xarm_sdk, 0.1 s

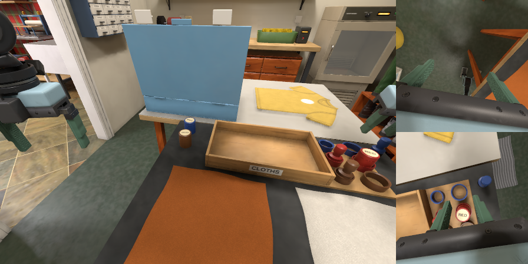R 557 -504 930, 32 -11 -94, -32 -95 1, 45. L 541 272 953, 0 0 -100, 0 -100 0, 110. Base. Camera 245 -7 1177, 81 -7 -59, -9 -100 0
right.set_servo_cartesian([557.2, -503.5, 929.6, 179.6, -19.5, -18.3])
right.set_gripper_position(344)
left.set_servo_cartesian([540.5, 271.5, 952.7, 179.9, 0.0, 0.1])
left.set_gripper_position(850)
base.move(0.0, 0.0, 0.0)

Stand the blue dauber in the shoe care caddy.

right.set_servo_cartesian([562.6, -550.7, 929.2, 179.6, -19.6, -18.9])
right.set_gripper_position(367)
left.set_servo_cartesian([540.6, 271.6, 952.5, 179.9, 0.0, 0.1])
